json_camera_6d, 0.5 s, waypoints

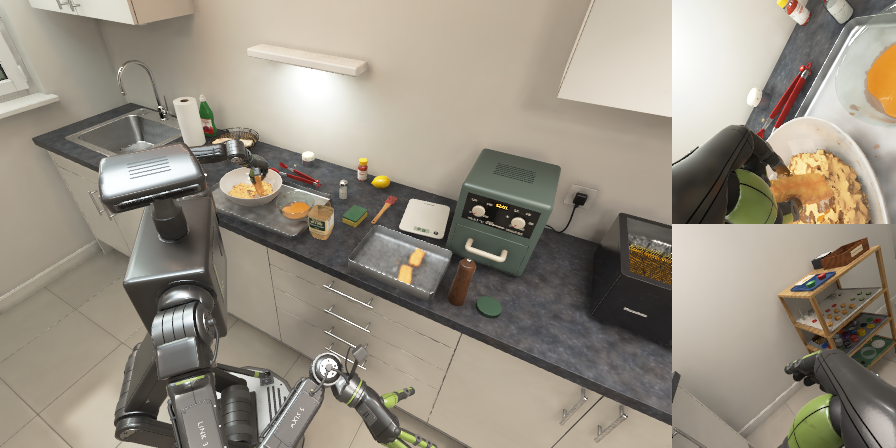R 176 411 765, 88 23 41, 19 62 -76, 96, tips 15 -12 123, 21 106 124, 4 106 126, -13 107 121, -27 101 104. L -318 -180 1478, -24 59 77, -68 46 -57, 12, tips 15 -28 124, 15 -67 126, 7 -44 68, -10 -41 61, -21 -40 55. Base. Camera 911, 1 -77 -63
{"right": {"position": [0.176, 0.411, 0.765], "rotation": [0.428, -0.747, -0.508, 0.187, 0.623, -0.759], "gripper": 0.096, "thumb": [0.015, -0.012, 0.123], "index": [0.021, 0.106, 0.124], "middle": [0.004, 0.106, 0.126], "ring": [-0.013, 0.107, 0.121], "little": [-0.027, 0.101, 0.104]}, "left": {"position": [-0.318, -0.180, 1.478], "rotation": [0.691, 0.662, -0.291, -0.682, 0.463, -0.566], "gripper": 0.012, "thumb": [0.015, -0.028, 0.124], "index": [0.015, -0.067, 0.126], "middle": [0.007, -0.044, 0.068], "ring": [-0.010, -0.041, 0.061], "little": [-0.021, -0.040, 0.055]}, "base": [0.000, 0.000, 0.000]}

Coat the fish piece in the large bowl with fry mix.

{"right": {"position": [0.175, 0.410, 0.765], "rotation": [0.428, -0.747, -0.509, 0.187, 0.624, -0.759], "gripper": 0.096, "thumb": [0.015, -0.013, 0.123], "index": [0.021, 0.106, 0.124], "middle": [0.004, 0.106, 0.125], "ring": [-0.013, 0.106, 0.122], "little": [-0.028, 0.104, 0.102]}, "left": {"position": [-0.334, -0.174, 1.503], "rotation": [0.718, 0.273, -0.641, -0.681, 0.469, -0.563], "gripper": 0.000, "thumb": [0.015, -0.031, 0.123], "index": [0.015, -0.062, 0.125], "middle": [0.007, -0.044, 0.069], "ring": [-0.010, -0.041, 0.062], "little": [-0.021, -0.040, 0.056]}, "base": [0.000, 0.000, 0.000]}
